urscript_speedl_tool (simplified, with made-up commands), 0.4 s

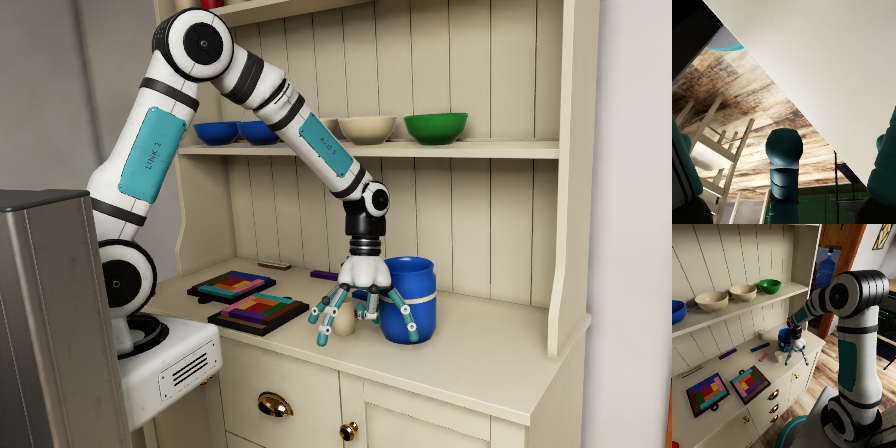R 24 435 939, -8 97 -24, 82 -7 -56, 140, tips 0 -119 127, 109 -38 130, 55 76 145, 13 -17 93, -89 -29 145. Base. Camera 489, -1 23 97, 100 6 0

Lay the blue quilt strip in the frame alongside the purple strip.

speedl(in_tool([0.014, 0.019, -0.003, -0.01, 0.00, 0.00]), a=5)
rq_move(29)
set_thumb([0.000, 0.000, 0.000])
set_index([0.005, 0.019, -0.001])
set_middle([0.000, 0.000, 0.000])
set_ring([0.000, 0.000, 0.000])
set_little([0.000, 0.000, 0.000])
set_base([0.000, 0.000, 0.000])
